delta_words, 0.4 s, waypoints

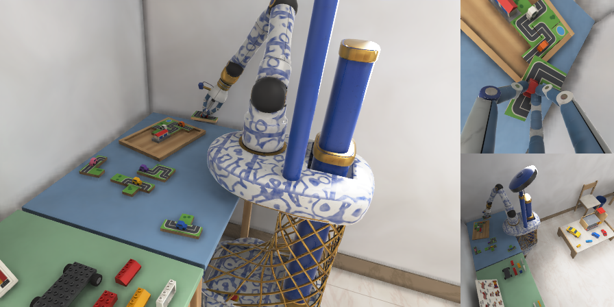R -69 595 1352, -46 88 12, 24 0 97, 7, tips 0 -25 146, 5 1 147, -5 1 147. Base. Camera 1436, 4 51 86, 100 -7 0

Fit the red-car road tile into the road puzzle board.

R right 0 tipaway 0 open 9t500515494i478489484m523489484 B524486500
